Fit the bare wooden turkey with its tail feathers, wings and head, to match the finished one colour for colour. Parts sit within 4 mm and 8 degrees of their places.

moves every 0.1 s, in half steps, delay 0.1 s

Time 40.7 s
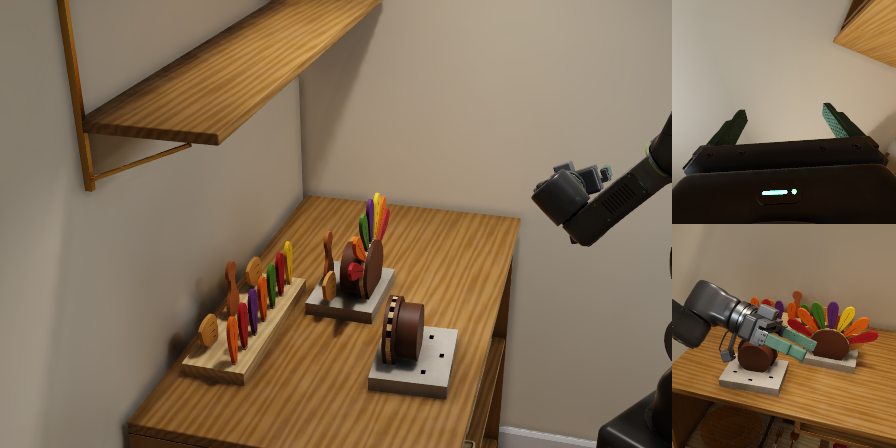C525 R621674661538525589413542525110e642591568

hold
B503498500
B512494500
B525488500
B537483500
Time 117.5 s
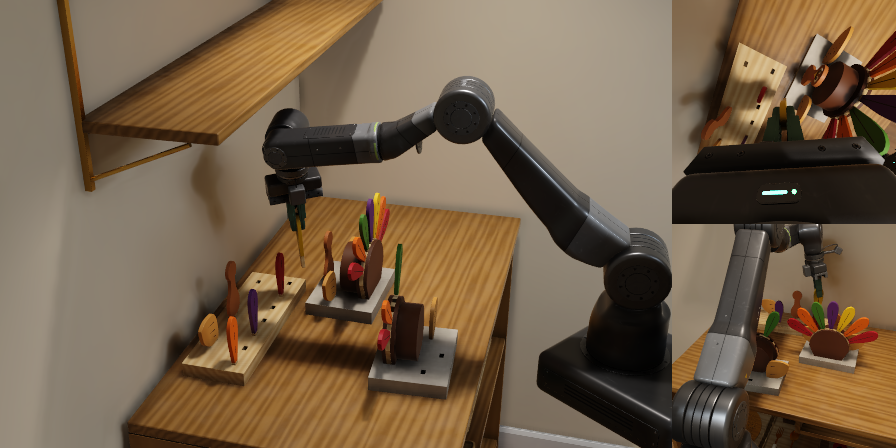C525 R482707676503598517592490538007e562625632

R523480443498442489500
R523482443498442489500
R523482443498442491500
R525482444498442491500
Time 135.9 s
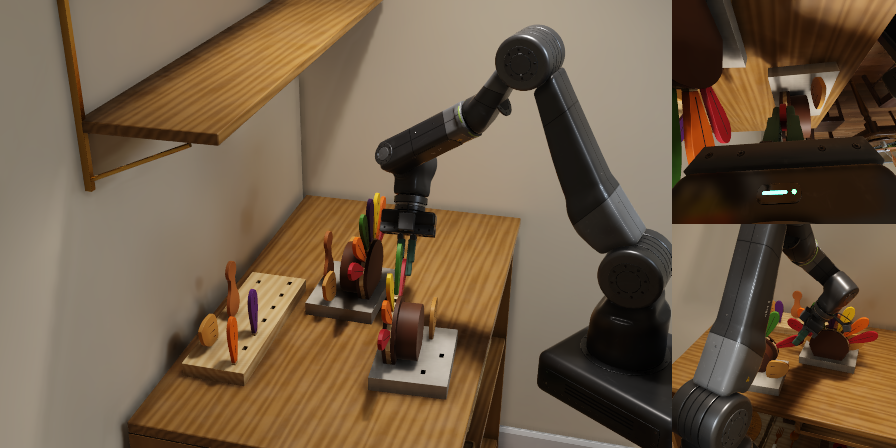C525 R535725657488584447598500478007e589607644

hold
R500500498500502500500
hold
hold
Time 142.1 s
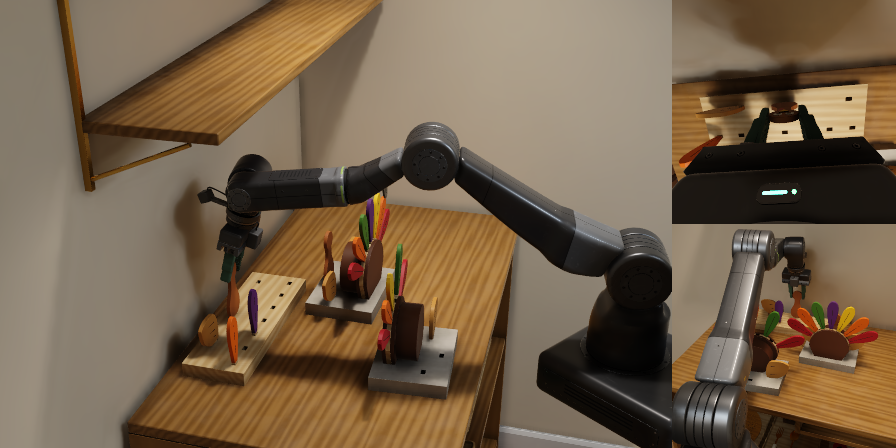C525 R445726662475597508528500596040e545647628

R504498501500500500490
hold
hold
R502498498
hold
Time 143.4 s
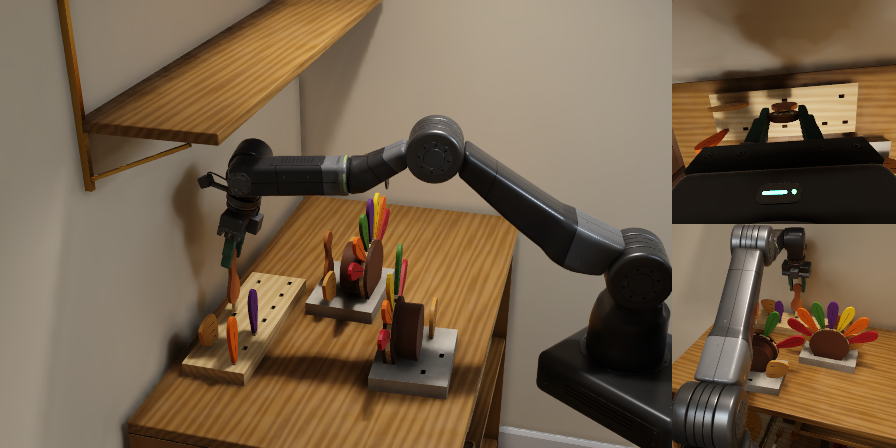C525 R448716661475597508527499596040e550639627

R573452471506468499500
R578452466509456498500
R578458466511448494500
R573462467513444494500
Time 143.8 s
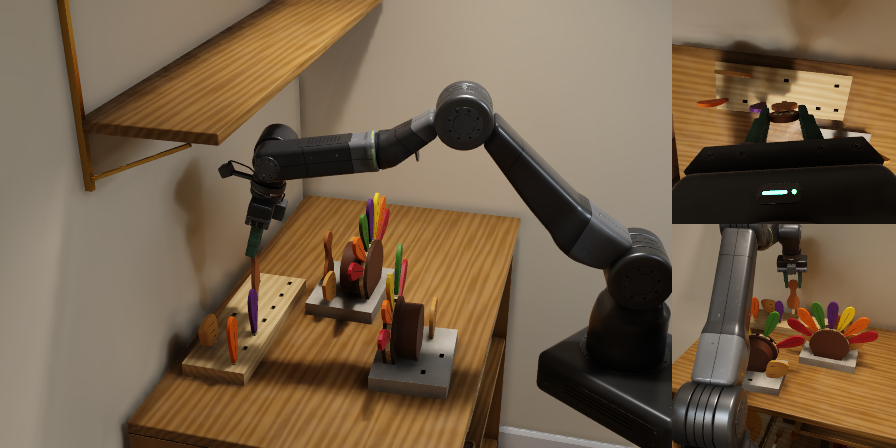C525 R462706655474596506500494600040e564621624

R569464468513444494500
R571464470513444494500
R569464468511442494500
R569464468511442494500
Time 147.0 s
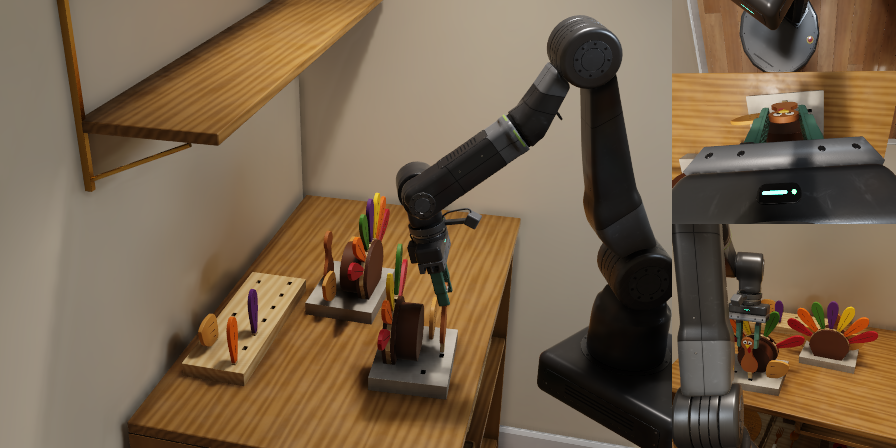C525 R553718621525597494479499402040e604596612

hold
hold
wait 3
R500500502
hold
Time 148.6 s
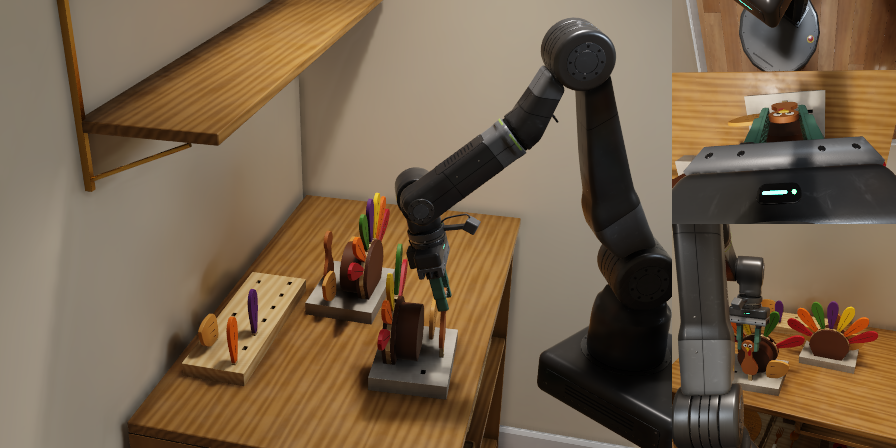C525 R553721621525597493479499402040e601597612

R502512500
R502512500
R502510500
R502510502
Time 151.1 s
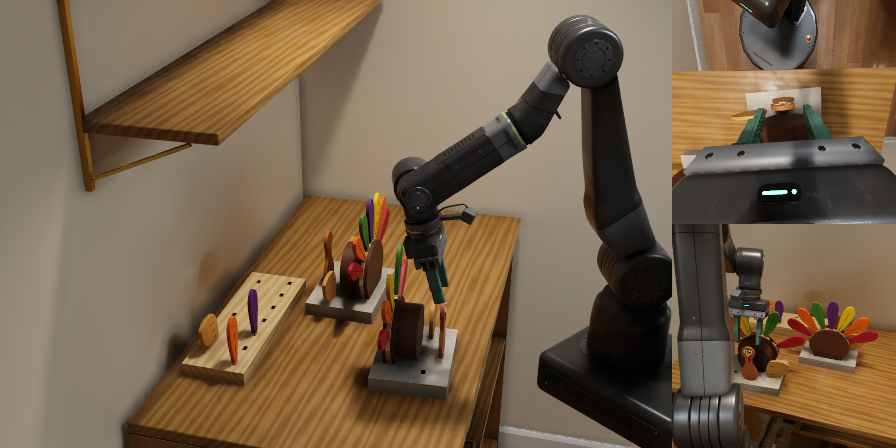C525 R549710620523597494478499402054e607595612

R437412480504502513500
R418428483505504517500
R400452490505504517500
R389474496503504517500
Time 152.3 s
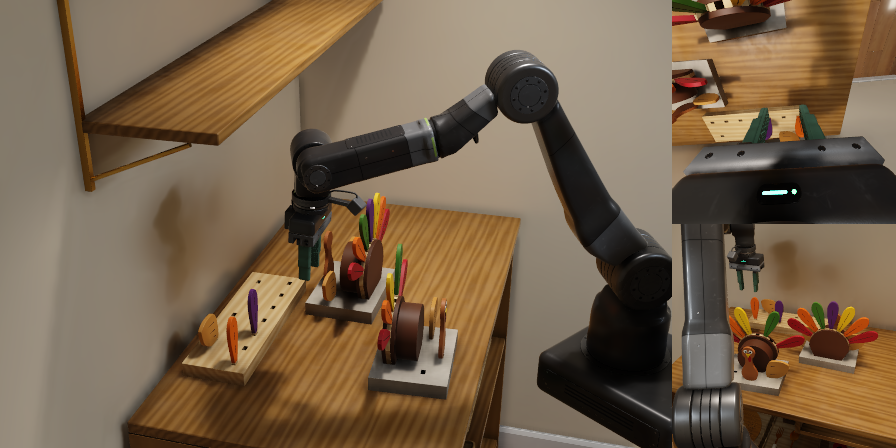C525 R483701617494600502472500404043e574613608

R394536501
R396536501500500500500
R406536503500500500500
R420534503
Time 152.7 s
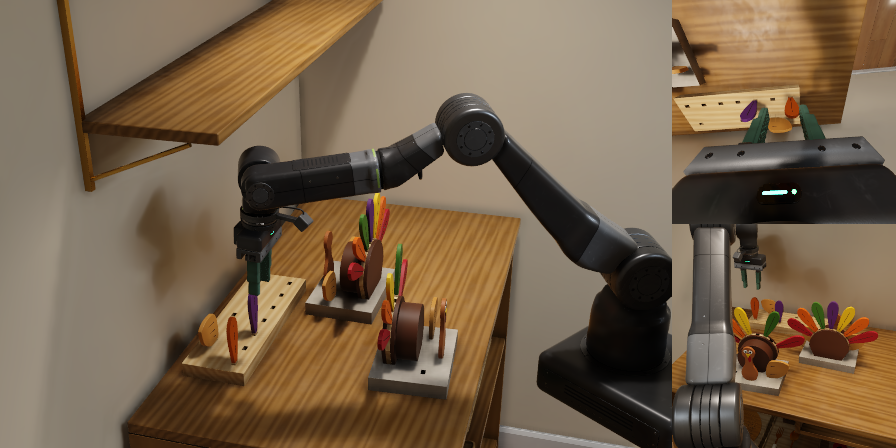C525 R460709617495600502471500404043e554632607

R443534502500500500500
R463534501
R482532501
R496528501
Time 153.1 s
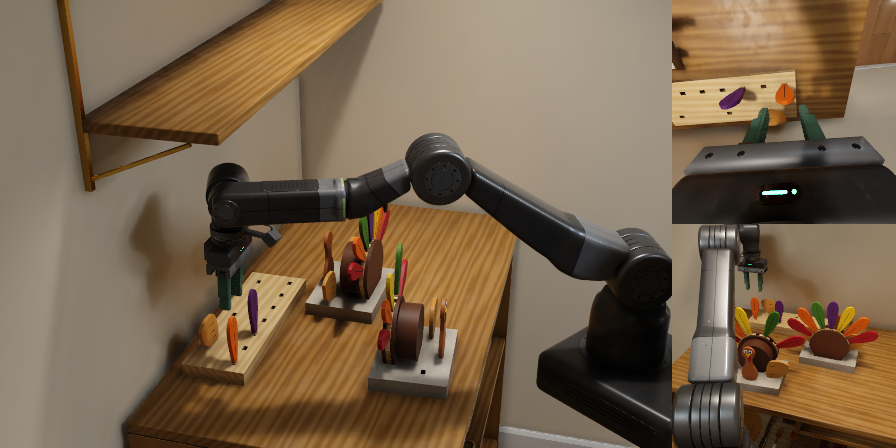C525 R451717617495600502471500404043e545646607

R502516500
hold
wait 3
R504498499
hold
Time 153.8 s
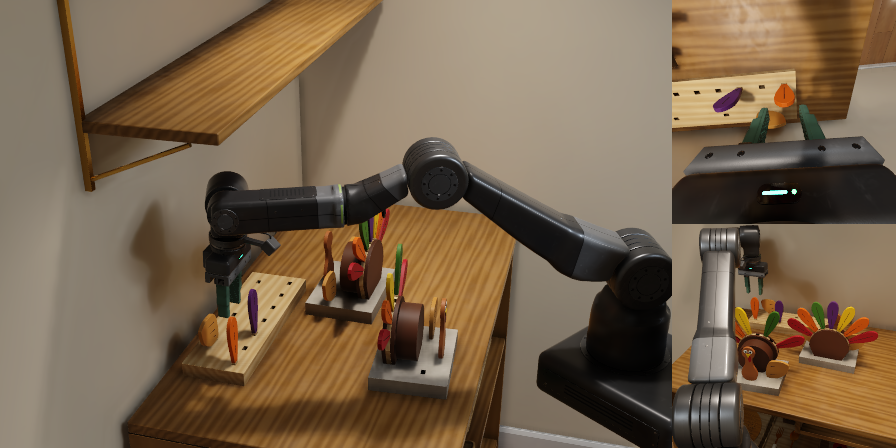C525 R450719617495600502471500404043e545646607

hold
hold
R504512499
R504530499
R502546498
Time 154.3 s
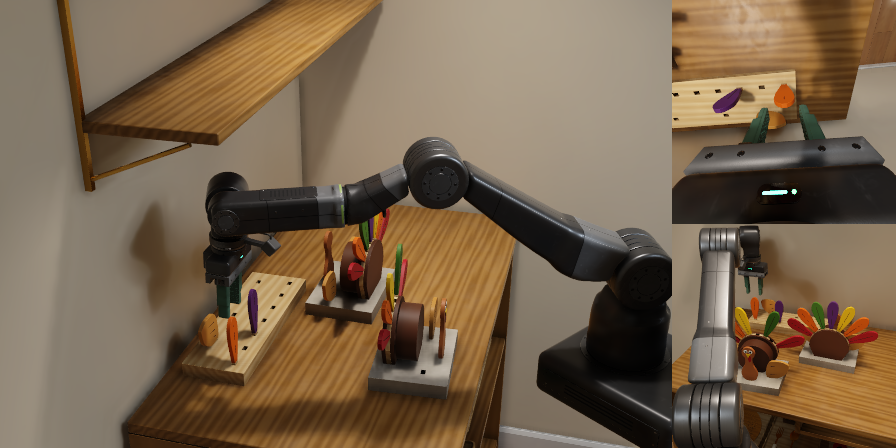C525 R451721617495600502471500404043e545647607

R502548498
R502542498
R504532501
R504516501
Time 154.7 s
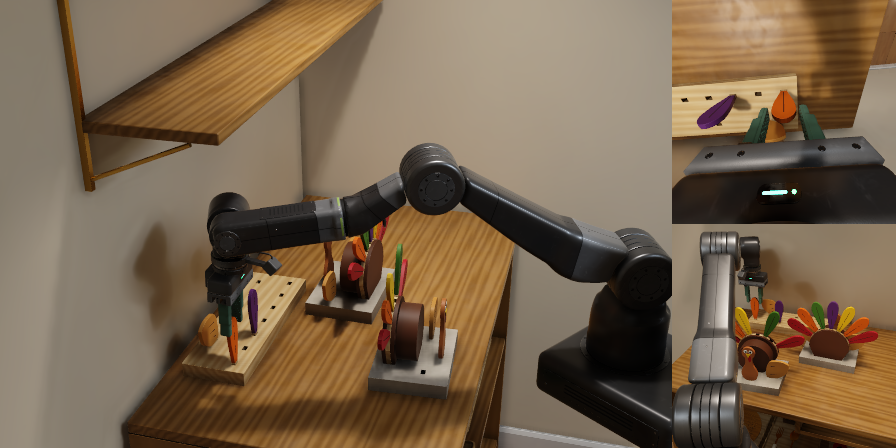C525 R451731617495600502471500404043e543650607

R502504500
hold
R502498498500500500460
R504496499500500500460
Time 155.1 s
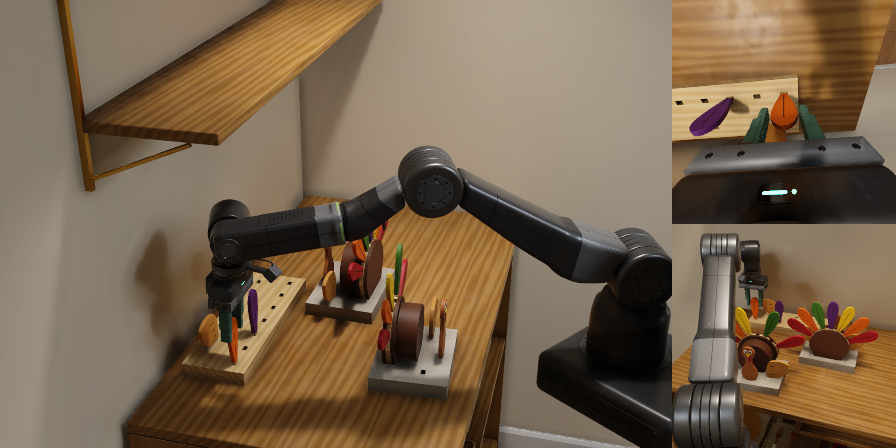C525 R451733617495600502471500404043e543650607

R504496501500500502460
hold
R502498500500500500460
R502498498500500500490
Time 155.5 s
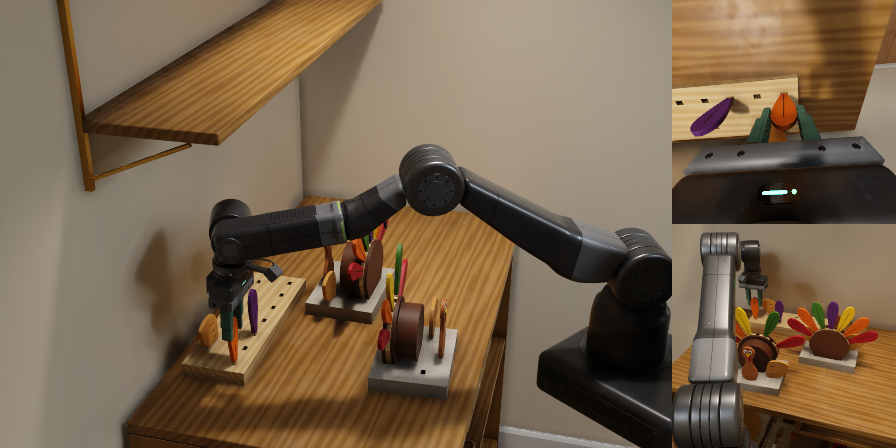C525 R451733617495600502471500404036e543650607

R502498498500500500490
R502498500500500500490
R502498500
hold
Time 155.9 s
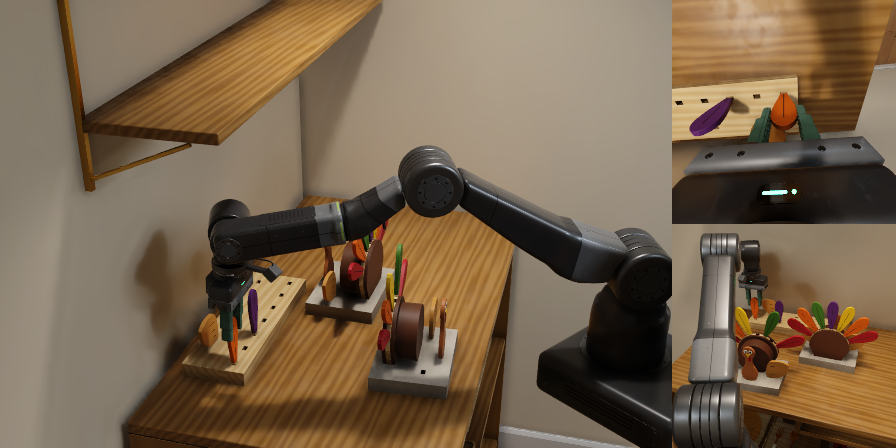C525 R451733617495600502471500404036e543650607

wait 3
R504486501
R504472501
R502458500
R504454501
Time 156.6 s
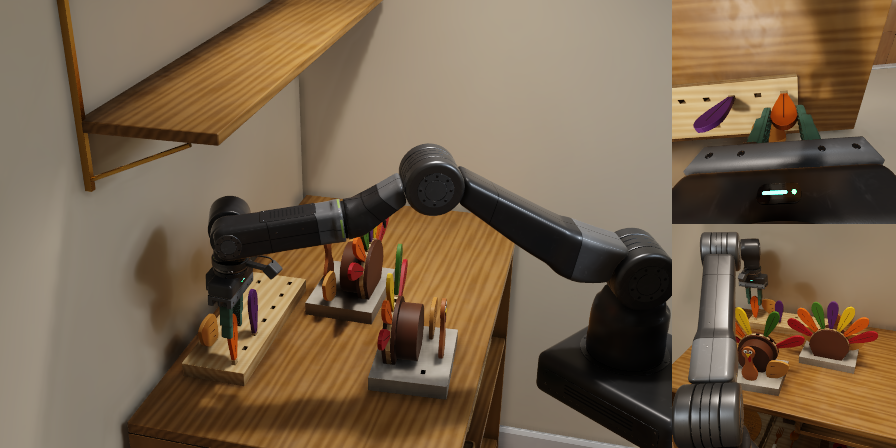C525 R451729617495600502471500404036e544648607

R515454509500504500500
R529458518498510500500
R550462526497526495500
R566464529497544493500
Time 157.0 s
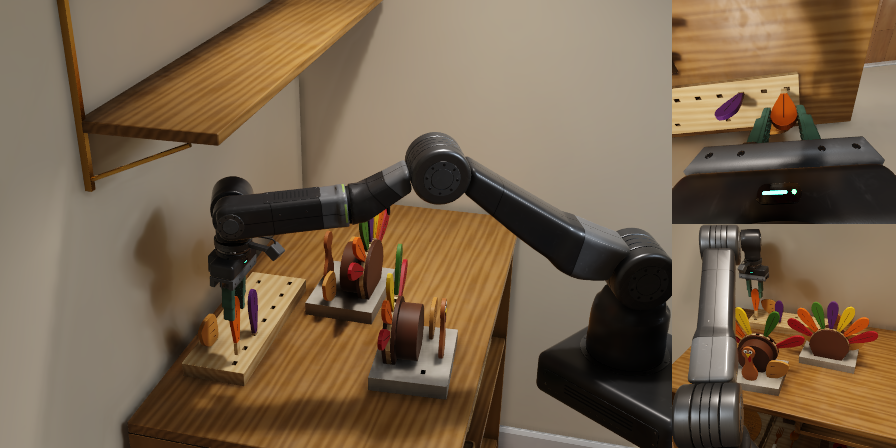C525 R455720620495600501466499406036e548640609

R568468527496554491500
R565472524494558491500
R562476526492560490500
R562474526490560490500
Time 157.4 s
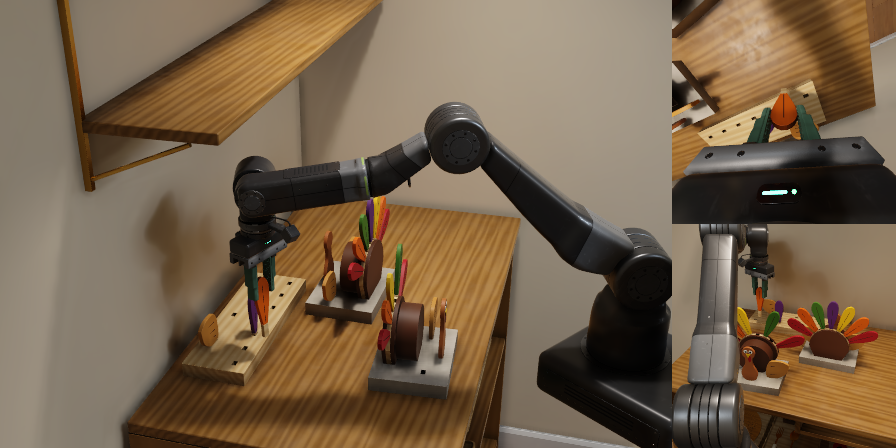C525 R468714626501600498431499427036e557629613

R561474524488560490500
R559474523488558490500
R558476525486558489500
R558476527484558489500
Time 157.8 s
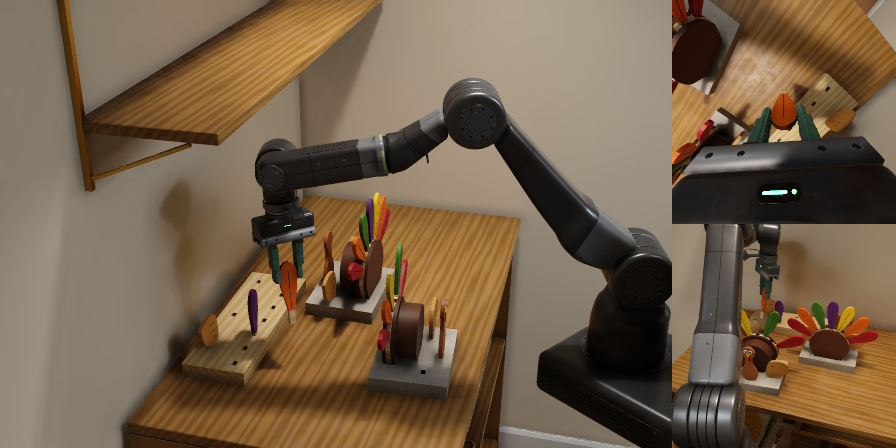C525 R482709632505599485405500469036e565620619

R558478527484558487500
R556478527483556485500
R556478527481556484500
R554478528481556482500
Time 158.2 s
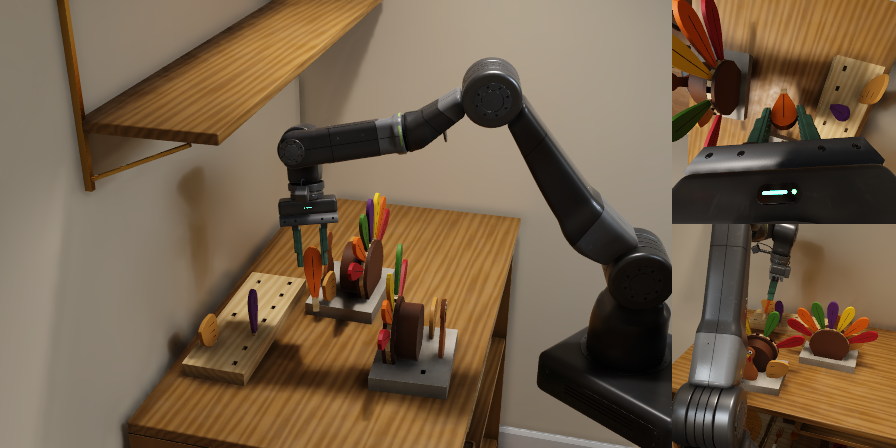C525 R492705637506596472401508506036e572614626

R551478530481554480500
R551480530482554478500
R549480532482554478500
R549480532482552476500
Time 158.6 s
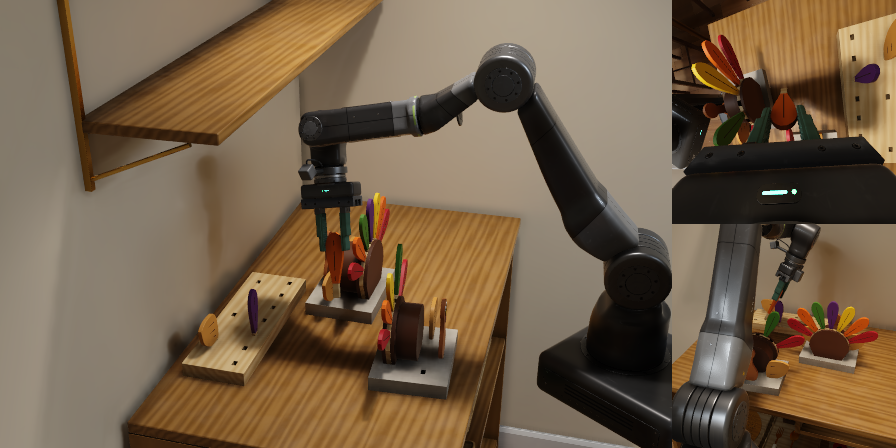C525 R503701643505590456414526543036e579611632

R547482533482552474500
R547484533482552474500
R547484533482552474500
R547486533485552473500
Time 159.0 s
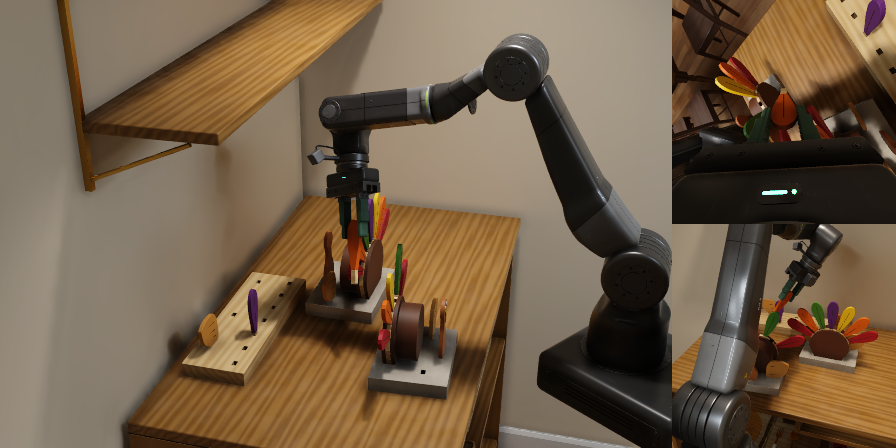C525 R514697651500582442447549569036e585608639

R547490533485552471500
R547492533487550471500
R547494531489548472500
R550500528489544473500
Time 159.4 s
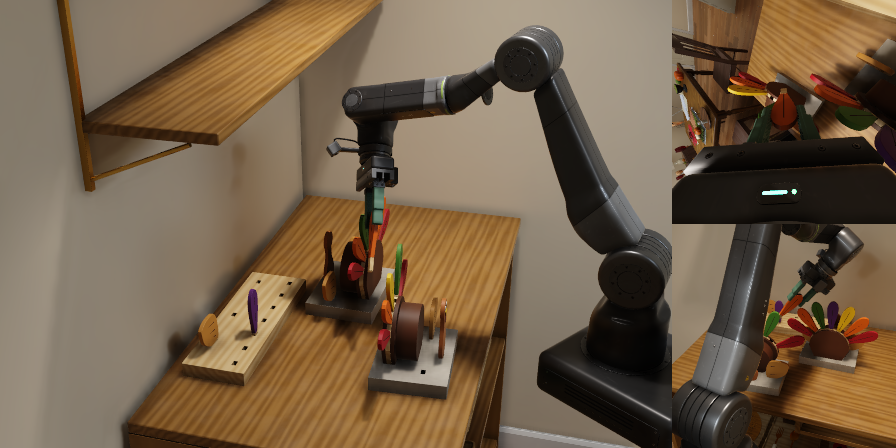C525 R522696658494577436483562576036e591606643

R552510518492536476500
R551522508495528481500
R543534488496516487500
R531540473498508491500
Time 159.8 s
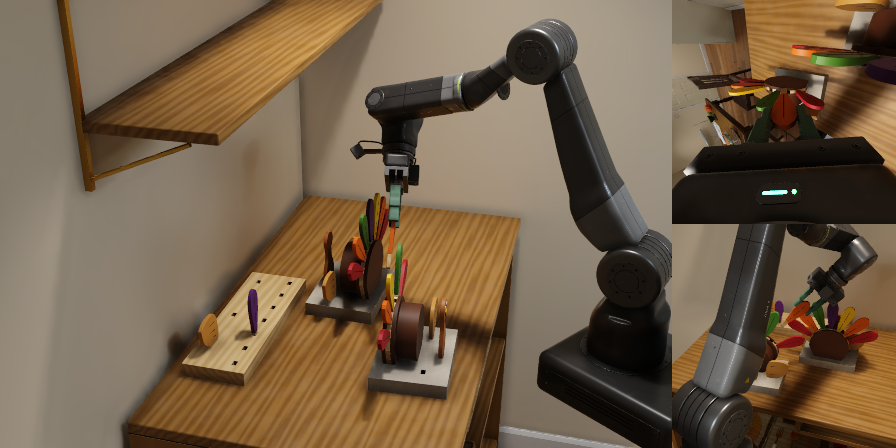C525 R533699661490574434513567573036e595604645

R514538468
R503530472500500498500
R499516484
R499506492
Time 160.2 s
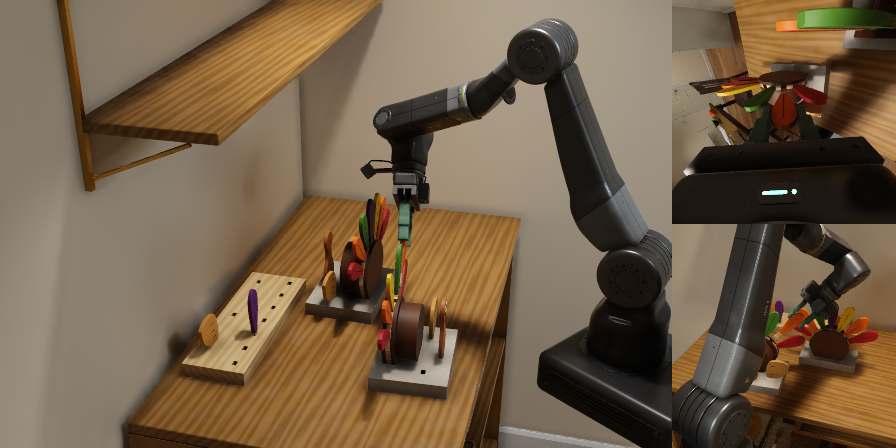C525 R535707655491574433516567572036e594605644

hold
hold
hold
R502500498
R501504494500500502500
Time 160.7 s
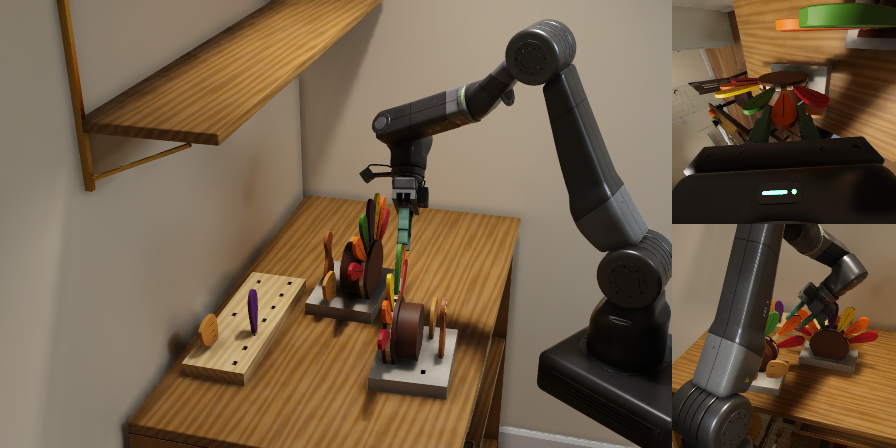C525 R535707654491574433516567572036e594605644

R499506492
R499506492
R501506492
R502506490
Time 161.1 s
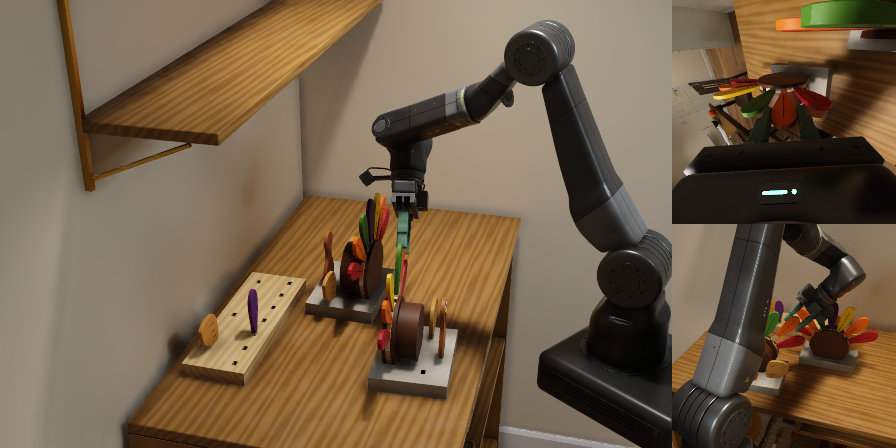C525 R534709653491574433516567572036e593605643

R502508490
R499508492
R499506492
R501506492
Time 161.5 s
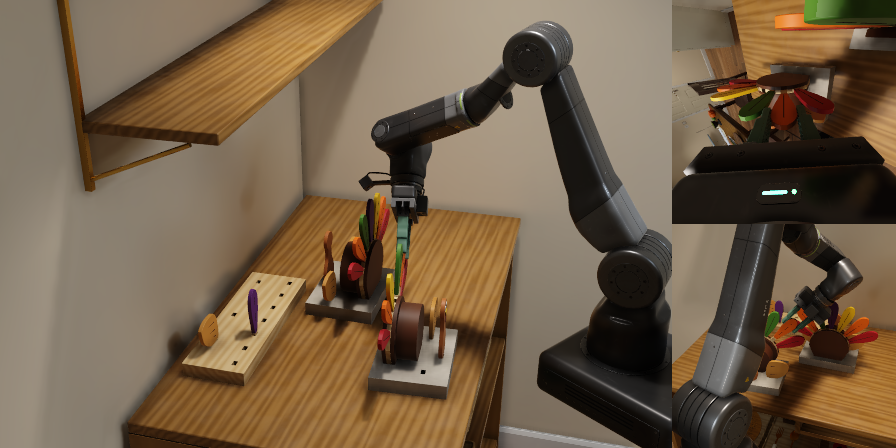C525 R534711651491574433516567572036e592605643

R501508492
R499508492
R499506492
R501506492
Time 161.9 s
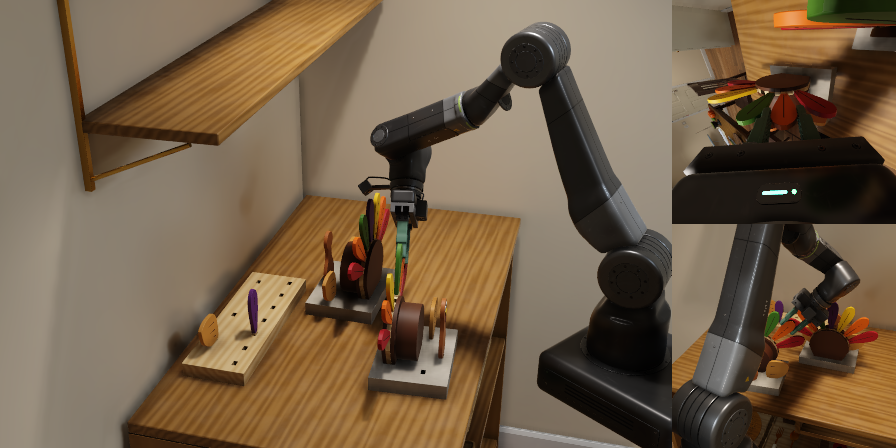C525 R534713650491574433516567572036e591606643

R501504492
hold
hold
R502498500500500500510
R502498500500500500508
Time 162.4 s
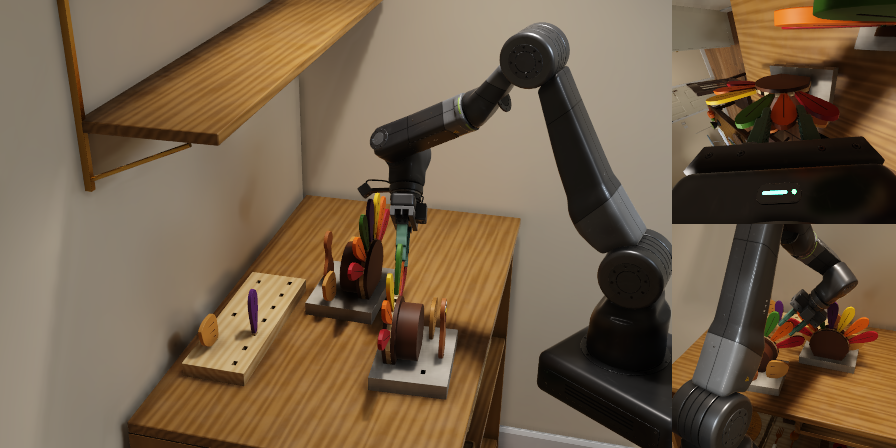C525 R533713649491574433516567572036e591606643

hold
hold
hold
hold
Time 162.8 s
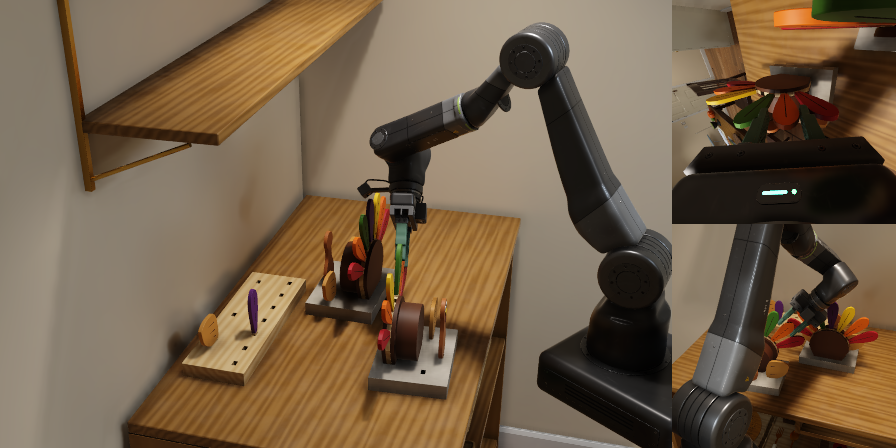C525 R533714649491574433516567572044e591606643

hold
hold
R502500498
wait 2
R503490507
R505480515
R507466526
R504456531502498502500
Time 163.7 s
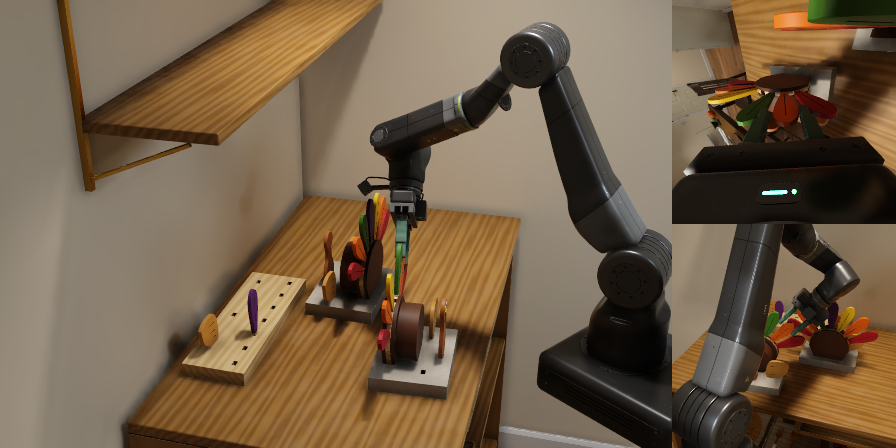C525 R534711651491574433516567572044e592605643

R491450527501488506500
R477450516502474511500
R465458502503460515500
R459470490505452519500
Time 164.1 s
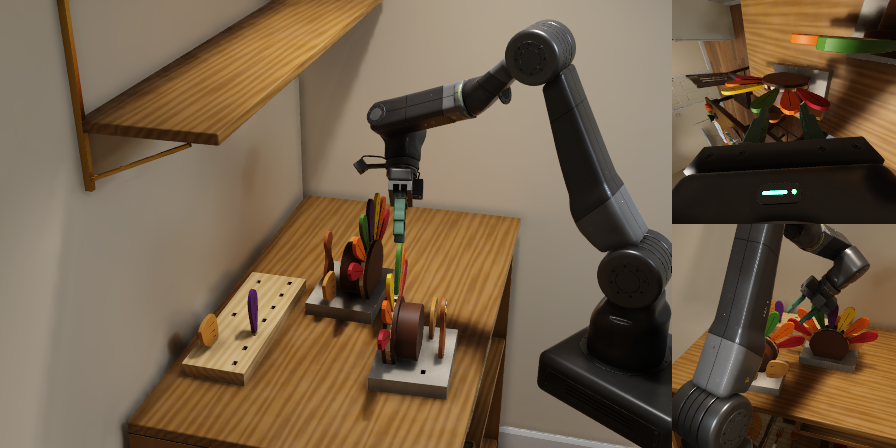C525 R531701656495574433502567574044e591606643

R456482484504446523500
R459490482504444523500
R459496480506444523500
R459502478506446523500
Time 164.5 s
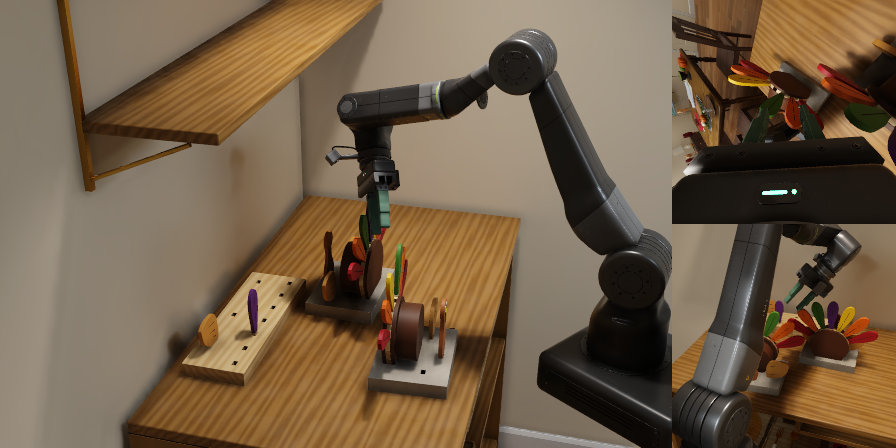C525 R521697653510577437462561569044e583610641

R459504478506446521500
R459506480506446521500
R459510482506444521500
R459510482504444521500
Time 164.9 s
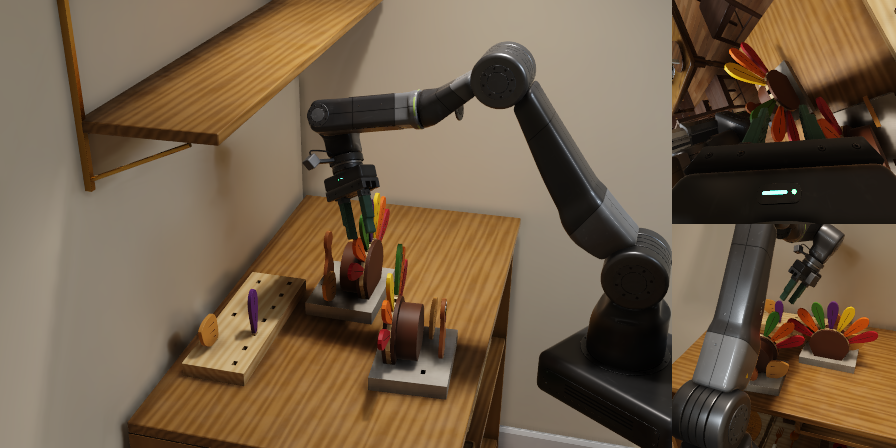C525 R510699648522583449425548545044e574615637

R457512482504446521500
R456512484506446523500
R456510486506444523500
R456510486506444521500
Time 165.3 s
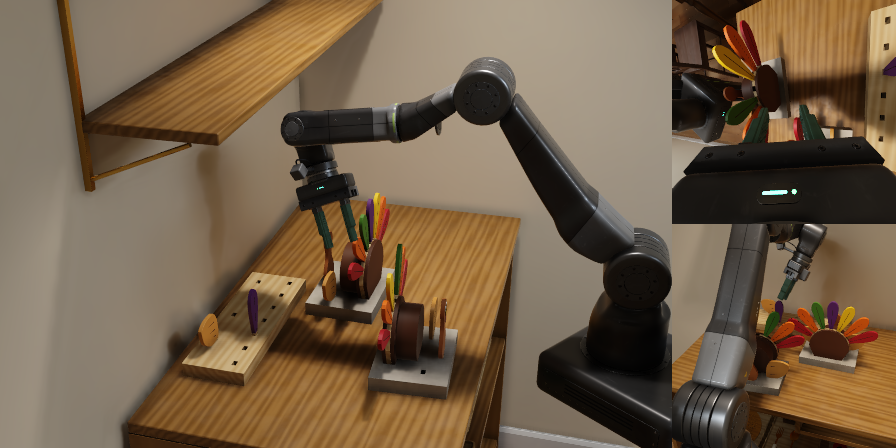C525 R501701645527588460408535515044e566621632

R454512487506444521500
R454512487506444521500
R453510489506444521500
R451508491504444521500
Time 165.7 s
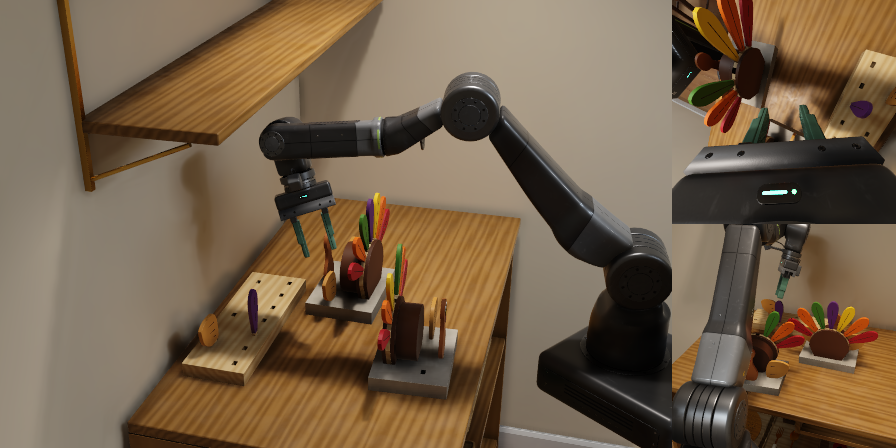C525 R489704642526594478406519471044e560626626

R449508490504444521500
R449508492506446521500
R449506492506444521500
R446508494505444519500
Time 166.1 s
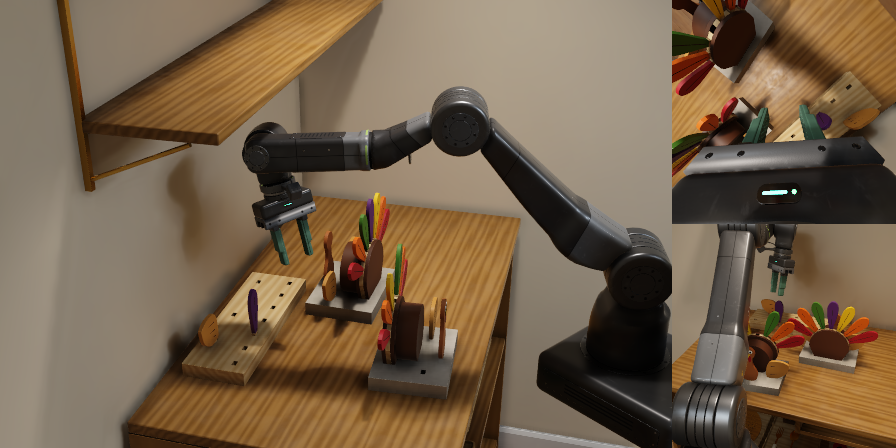C525 R479706641519598489421509440044e555631622

R445508498505444519500
R447510500504446521500
R446512504503450519500
R450520507503456517500
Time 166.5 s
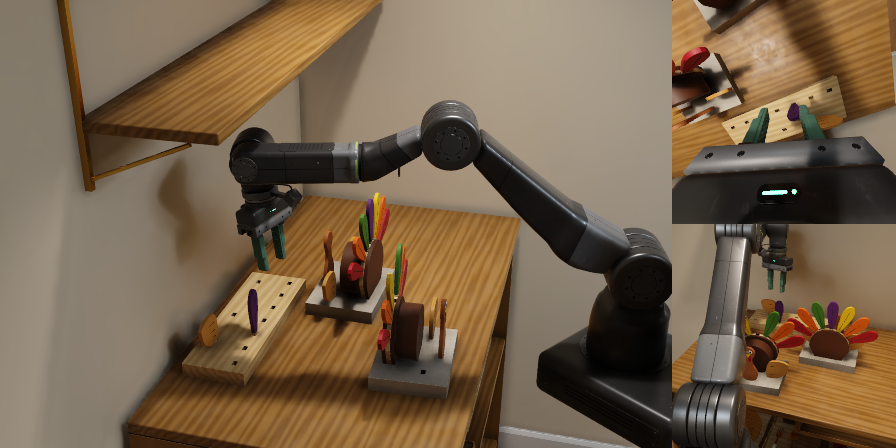C525 R467708640508600498451502413044e551636620

R459532513502468513500
R471540513502480509500
R486540510501490504500
R498530502
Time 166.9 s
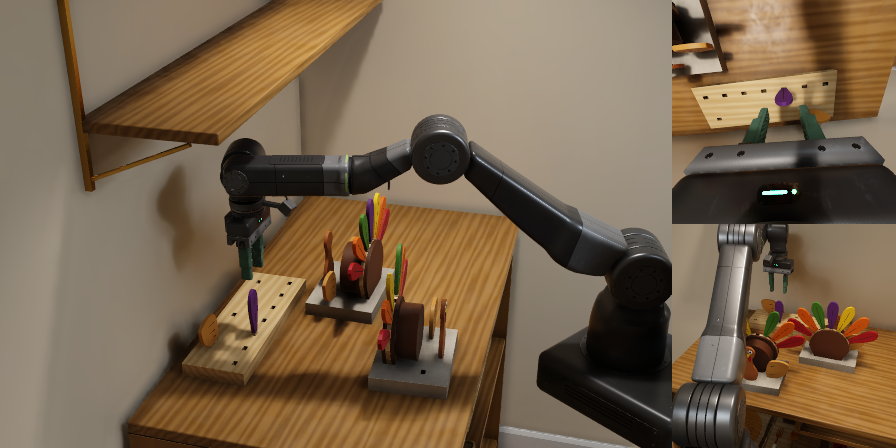C525 R458716643501600500471500404044e547643620

R504514499500500502500
R504504499
hold
hold
